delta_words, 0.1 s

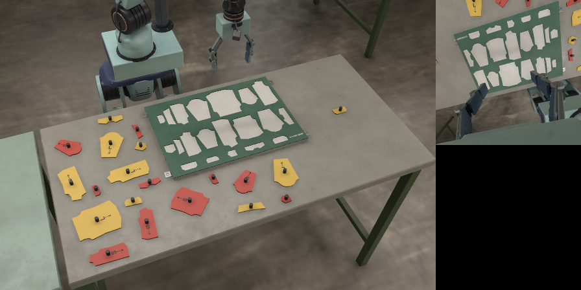R 62 972 1216, 0 100 0, -93 0 -37, 111. Base. Camera 1222, 1 76 66, 100 -2 0

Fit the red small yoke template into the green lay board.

R left 41 down 3 near 50 ccw 1 close 33 B500500500
